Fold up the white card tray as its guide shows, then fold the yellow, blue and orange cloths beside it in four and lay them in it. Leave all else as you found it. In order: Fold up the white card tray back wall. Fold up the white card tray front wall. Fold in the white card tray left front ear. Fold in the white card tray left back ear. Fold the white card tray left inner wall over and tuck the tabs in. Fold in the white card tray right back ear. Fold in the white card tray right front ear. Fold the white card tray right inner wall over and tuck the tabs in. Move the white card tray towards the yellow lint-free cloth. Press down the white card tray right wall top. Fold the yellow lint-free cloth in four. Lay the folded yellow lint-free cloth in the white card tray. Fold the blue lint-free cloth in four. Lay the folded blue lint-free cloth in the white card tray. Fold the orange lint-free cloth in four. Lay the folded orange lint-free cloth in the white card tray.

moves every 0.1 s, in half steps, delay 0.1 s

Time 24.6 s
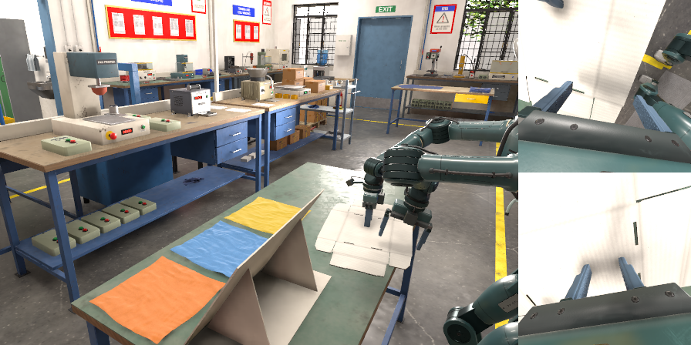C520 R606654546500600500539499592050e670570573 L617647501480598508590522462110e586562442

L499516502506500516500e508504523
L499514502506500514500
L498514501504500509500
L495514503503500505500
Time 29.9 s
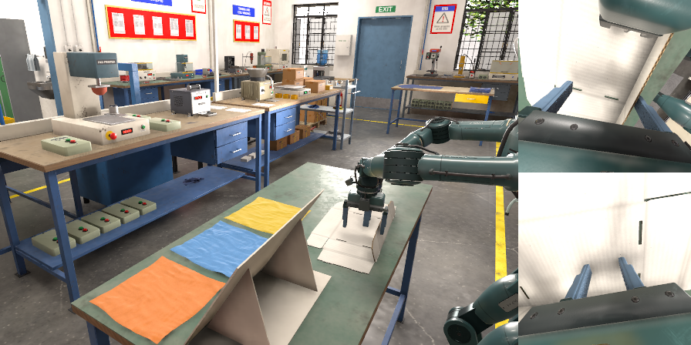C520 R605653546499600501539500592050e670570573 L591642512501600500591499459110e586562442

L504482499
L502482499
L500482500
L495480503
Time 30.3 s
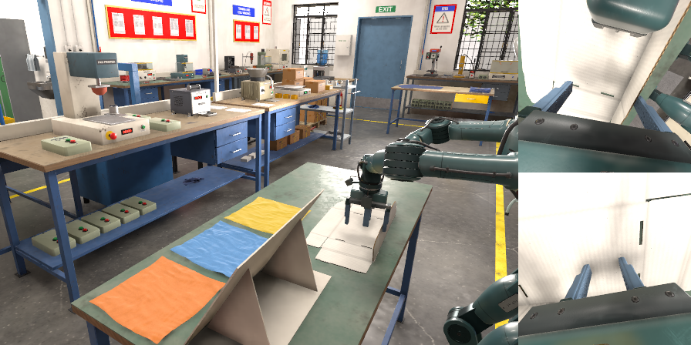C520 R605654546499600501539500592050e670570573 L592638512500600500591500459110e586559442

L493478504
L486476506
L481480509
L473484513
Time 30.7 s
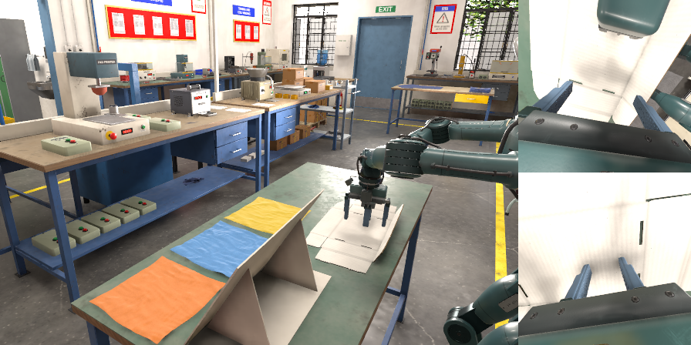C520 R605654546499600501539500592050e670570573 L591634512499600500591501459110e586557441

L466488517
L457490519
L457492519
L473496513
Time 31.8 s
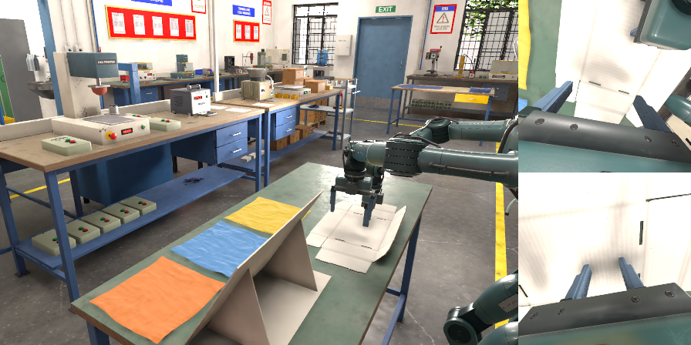C520 R605654546499600501539500592050e670570573 L580630517499600500591500459110e587557445

hold
hold
hold
R507514496
R512510495
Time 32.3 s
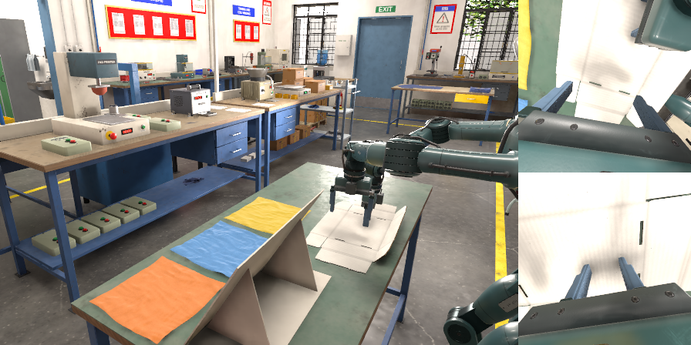C520 R605654546499600501539500592050e670570573 L580630518499600500591501459110e587557445

R517510490
R522510490
R522510488
R522510488
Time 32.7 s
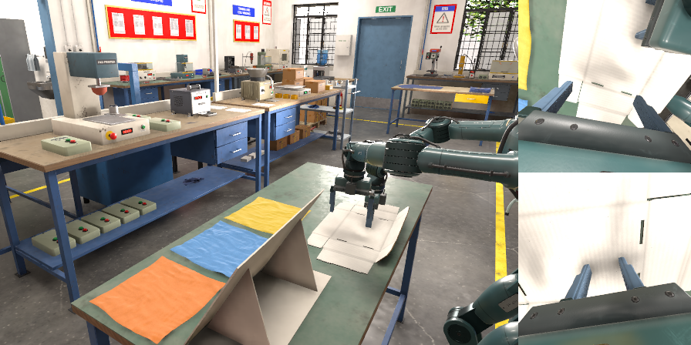C520 R608653545499600501538499592050e671569574 L580630518500600500591500459110e587557445

R522510488
R524510488
R522510488
R522510488
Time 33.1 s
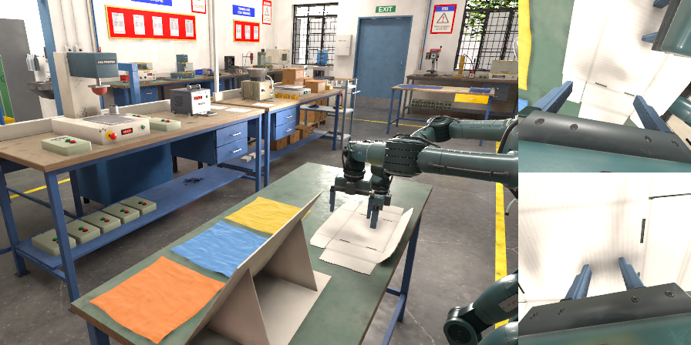C520 R611653543499600501538500592050e672569575 L580630518499600500591500459110e587557445

R522510488
R522510488
R522512488
R522510490
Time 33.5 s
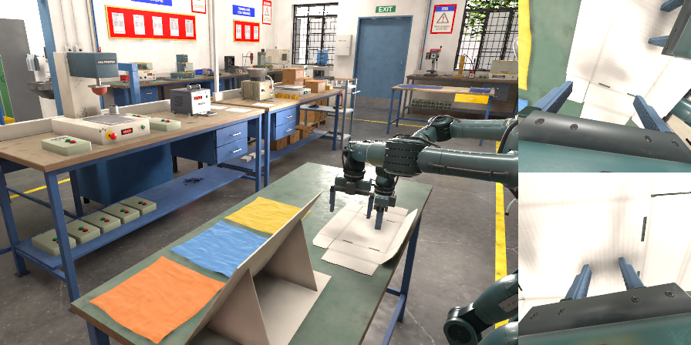C520 R615653541499600501538500592050e674568576 L580630518499600500591500459110e587557445

R517506492
R510500494
R505494497
R502488501
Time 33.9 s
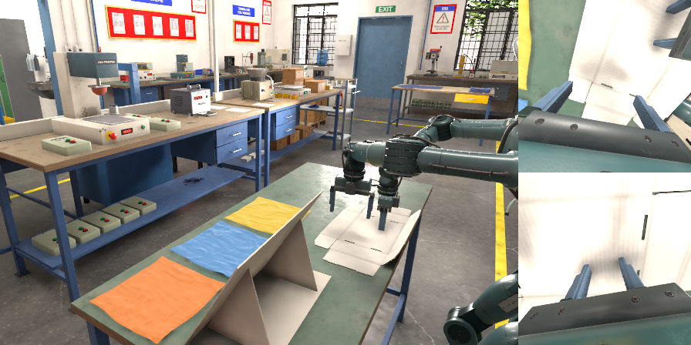C520 R617653539500600500538500592050e675568577 L580630518500600500591500459110e587558445

R500490500
hold
hold
R494500498500504500512 L491514508501504498500
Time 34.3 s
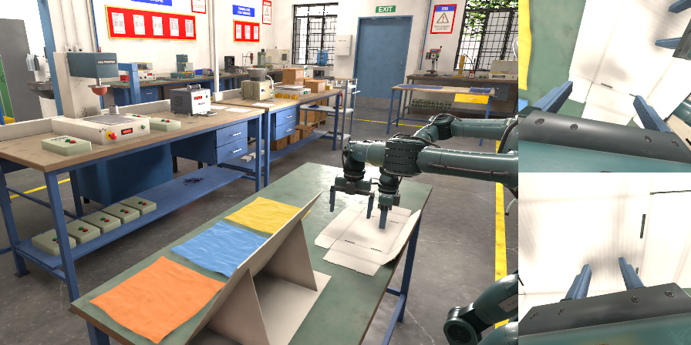C520 R617652539500600500538500592050e676567578 L580630518500600500591500459110e587557445

R490500499500508500524 L482524513499508498500
R488500499500510500500 L479530517499512498500
R488500499500510500524 L478530519499512498500
R488500497500510500500 L478528519499510496500
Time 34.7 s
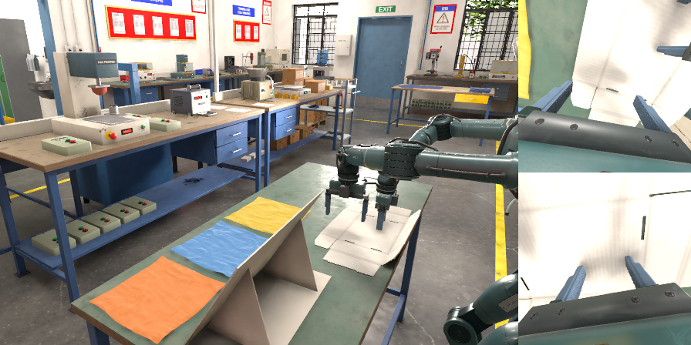C520 R615652539500600500544500590076e674568577 L576635520501600499588499453110e589561449

R488500499500510500518 L479528517499510496500
R488500499500510500500 L481528515499510498500
R488500497500510500515 L484530514498508499500
R488500499500510500500 L488528511500504500500
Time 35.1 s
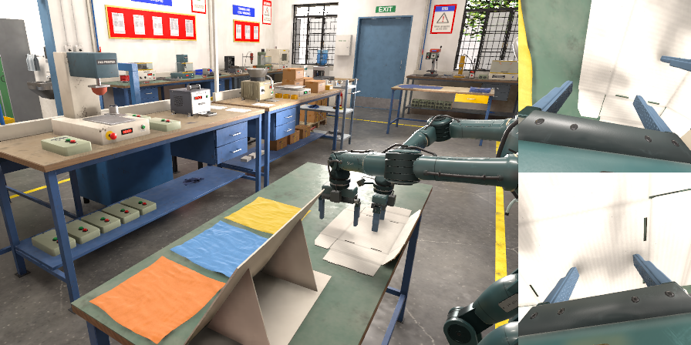C520 R613652539500600500550500587103e673568575 L572641524504600498585495447110e593567456

R490500499500510500500 L492528506500504500500
R494500498 L498528501
R498502499 L500526500e506508508
R500508500 L500524500
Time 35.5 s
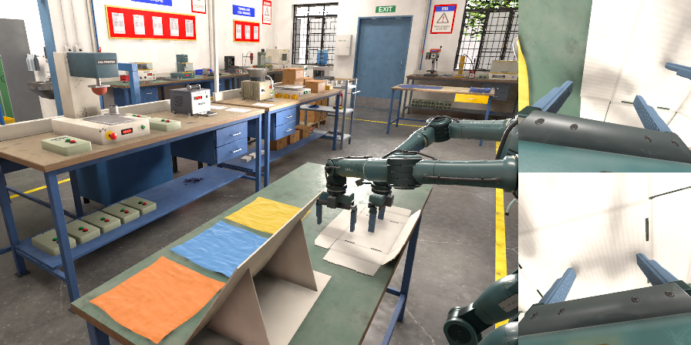C520 R611652538500600500555500584110e671568574 L570647525504600497583495445110e596571460

R500516500 L500520500
R500516500 L502518499
R500512500 L501514498
R500514500 L498512499
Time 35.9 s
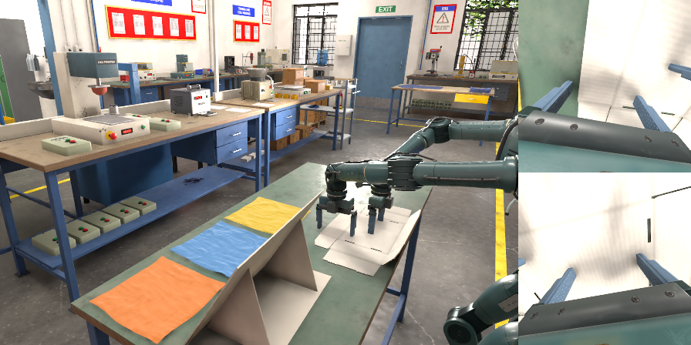C520 R611653538500600501555500584110e671570574 L571651525504600497583495445110e597573461

R500516500e497502497 L498510501
R500518500 L499510502
L499510502
hold
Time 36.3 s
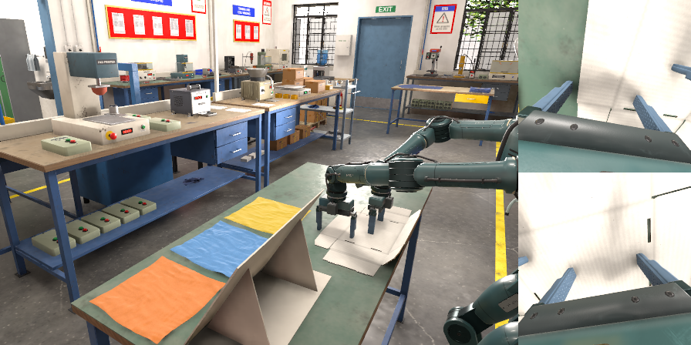C520 R611653538500600501555500584110e671569573 L571652525503600497584496445110e597574462

L500510500501500498500
hold
L500508500
hold
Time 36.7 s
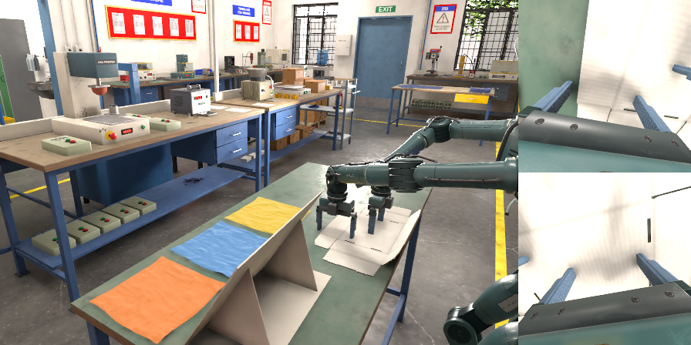C520 R611653538500600501555500584110e671569573 L571652525503600498584497445110e597574461

L502504501
L502502499
L507502496
L512502493
L510502493
L508502494
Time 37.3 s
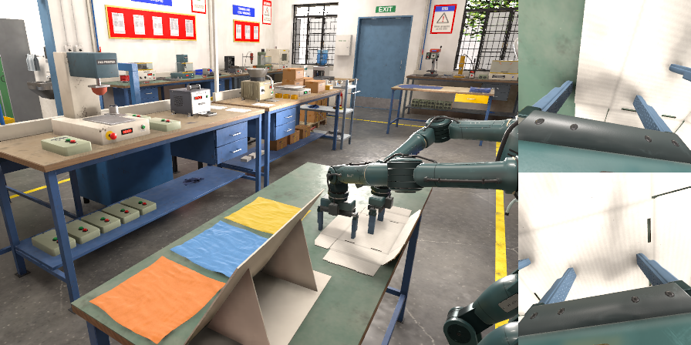C520 R611653538500600501555500584110e671569573 L572652524503600498584496445110e596573459

L505502495
L505500497
L505496497
L507490498
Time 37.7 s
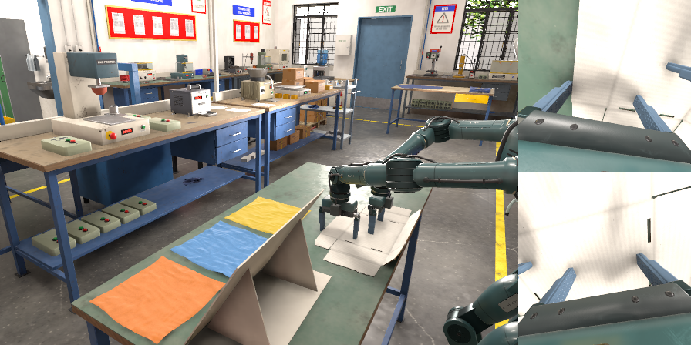C520 R611653538500600500554500584110e671569573 L573652523503600498584496445110e594573458

L507484498
L507480498
L509476496
L511474497
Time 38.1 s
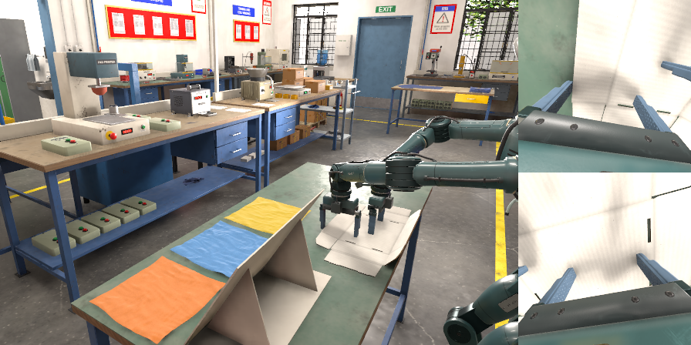C520 R611653538500600500554500584110e671569573 L573649523503600498584496446110e593571456

L505474497
L505478495
L503488497
L500496500
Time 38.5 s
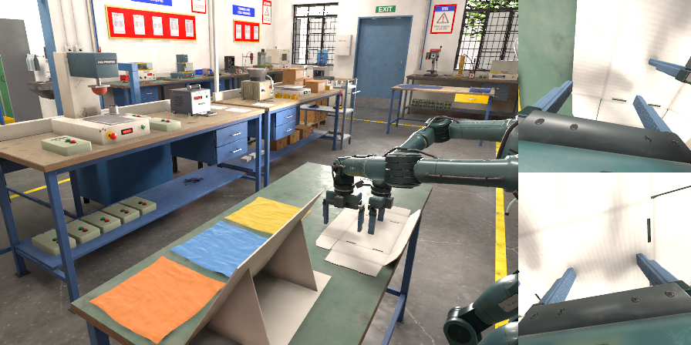C520 R611653538500600500554500584110e671569573 L576644522504600498584496445110e591568453

hold
hold
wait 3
L498504501
hold
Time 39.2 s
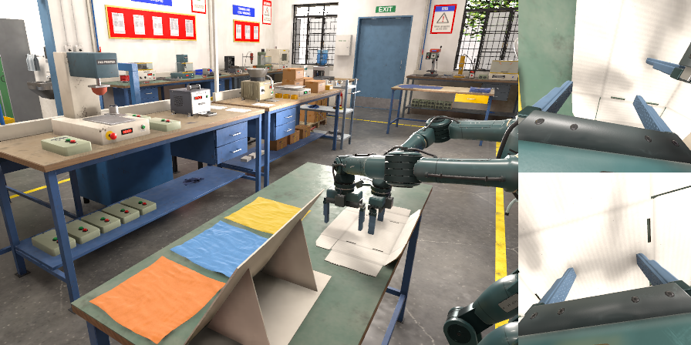C520 R611653538500600500554500584110e670569573 L576643521504600498584496445110e591567453

hold
hold
L520492489501500504500e488480482
R499520502 L541482472502500507500e478464454
L552478465504498507500e477464450
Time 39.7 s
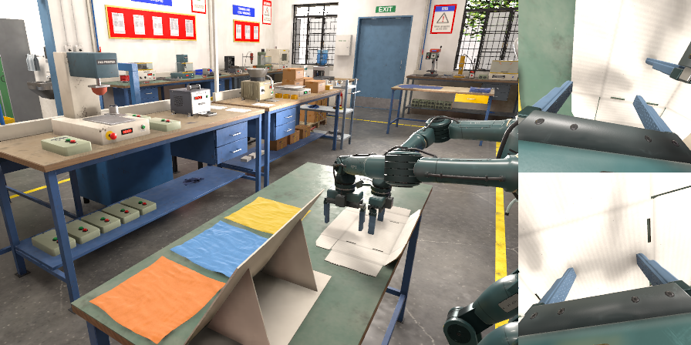C520 R611653538500600500554500584110e670569573 L578643521503600498584497445110e590566452

R499522502 L552480465504498507500e482468453
L551482467505500505500e485474458
L549484466503500505500e490474462
R499524502 L549490466503500505500
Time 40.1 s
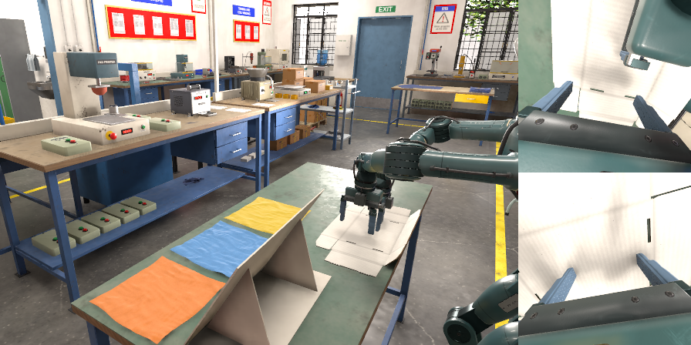C520 R611654538500600500554500584110e670569573 L589638513497600502584504446110e586559441

L551494469503500505500
L551496469
L551500469501500502500
L546504471501500502500
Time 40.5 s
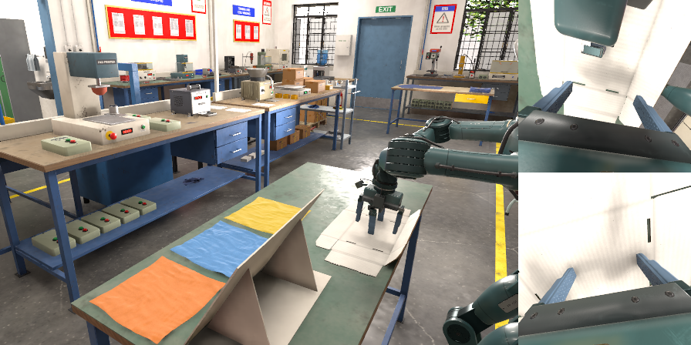C520 R611654538500600501554500584110e671569573 L601636506493600505584508446110e585555436

L540508476501500502500
L528516483
L515526492e502506509
L505534497500500500500
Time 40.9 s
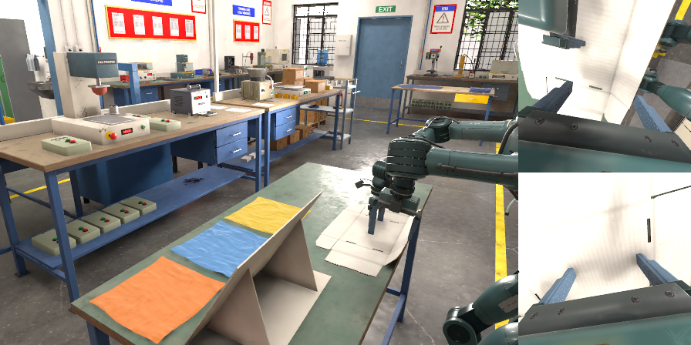C520 R611654538500600501554500584110e671569573 L609637500491599506584511446110e584555434

L500536500
L492522506
L482506512
L477492514
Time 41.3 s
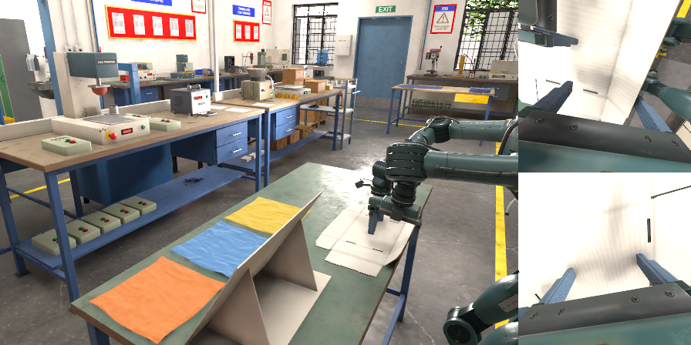C520 R611654538500600501554500584110e670569573 L610643500491599506584511446110e585558435

L472488517
L467488520497500497500
L467492522496500493500
L469498520496500493500
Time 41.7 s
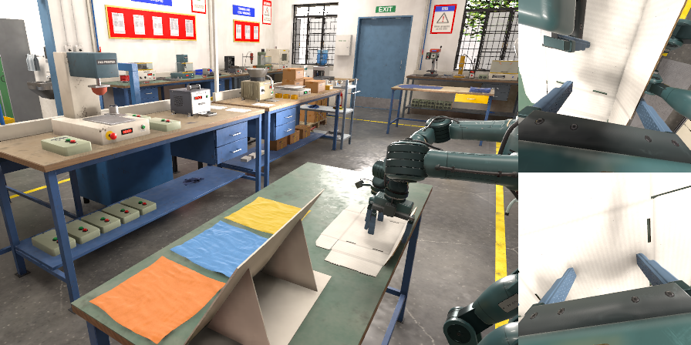C520 R611654538500600501554500584110e670569573 L605641503492600505584509446110e585557436

L469502520496500493500
L470506518496500493500
L472508519496500493500
L472512517497500495500
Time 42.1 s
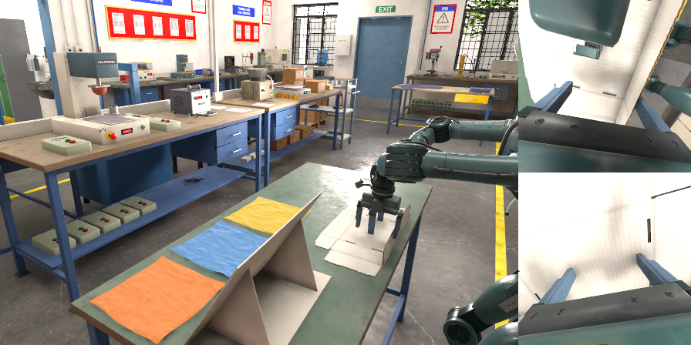C520 R611653538500600501555500584110e670569573 L599640507498600501584503446110e585559438

L474514518
L475516516
L477518516e504504514
L479520515
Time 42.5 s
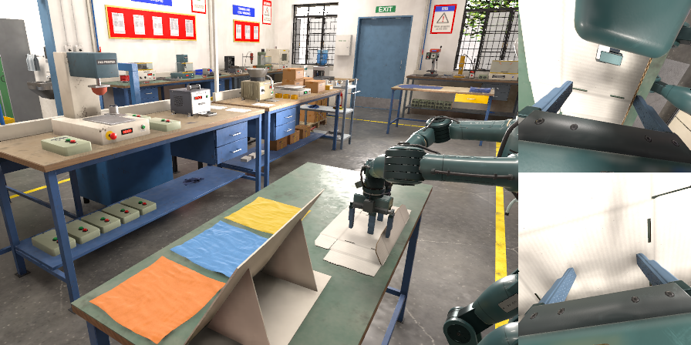C520 R611654538500600501555500584110e670569573 L594642509501600500584499446110e586561441

L482520513
L485522510
L485524510
L485524510
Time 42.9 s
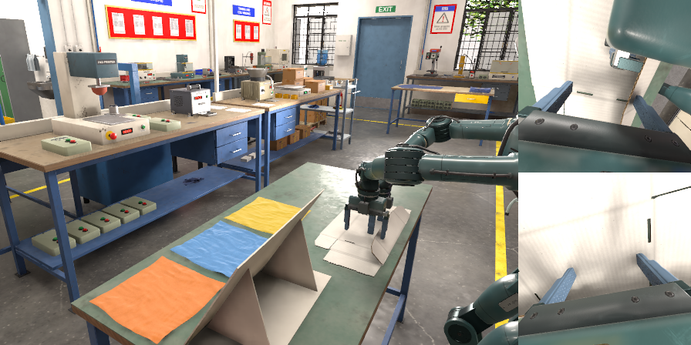C520 R611654538500600501555500584110e670569573 L592645511501600499584498446110e587563443

L485524508
L487522509
hold
hold
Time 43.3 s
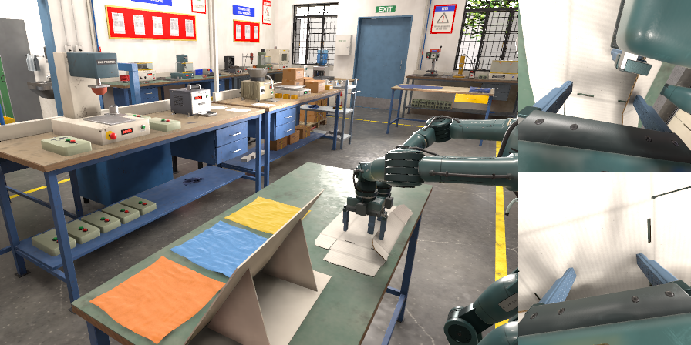C520 R611654538500600501555500584110e670569573 L591646512503600498584496445110e587564444

hold
hold
hold
hold
